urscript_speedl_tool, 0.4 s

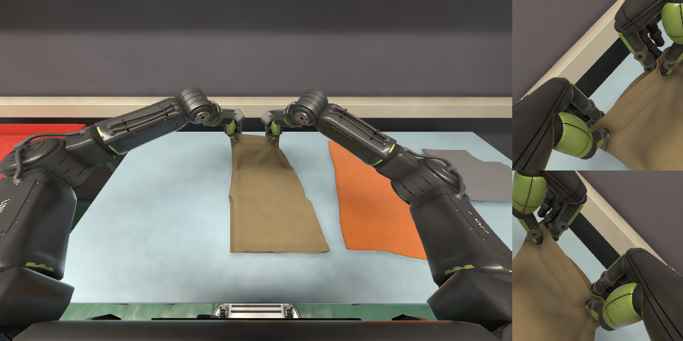R 49 387 490, -13 99 11, -39 -15 91, 0, tips 17 34 123, 21 47 125, 4 45 125, -12 47 122, -28 49 109. L -69 388 495, 12 99 10, -37 13 -92, 0, tips 17 -35 123, 22 -48 125, 4 -46 125, -13 -48 122, -28 -49 110. Base. Head 0 49. Camera 1376, 0 76 65, 100 0 0

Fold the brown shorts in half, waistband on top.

speedl(in_tool([0.006, -0.010, -0.009, -0.01, 0.00, 0.00]), a=5) # right
rq_move(255) # right
set_thumb([0.000, 0.000, 0.000]) # right
set_index([0.000, 0.000, 0.000]) # right
set_middle([0.000, 0.000, 0.000]) # right
set_ring([0.000, 0.000, 0.000]) # right
set_little([0.000, 0.000, 0.000]) # right
speedl(in_tool([0.005, 0.011, -0.009, 0.01, 0.00, 0.00]), a=5) # left
rq_move(255) # left
set_thumb([0.000, 0.000, 0.000]) # left
set_index([0.000, 0.000, 0.000]) # left
set_middle([0.000, 0.000, 0.000]) # left
set_ring([0.000, 0.000, 0.000]) # left
set_little([0.000, 0.000, 0.000]) # left
set_base([-0.251, 0.000, 0.000])
set_head([0.00, 0.00])
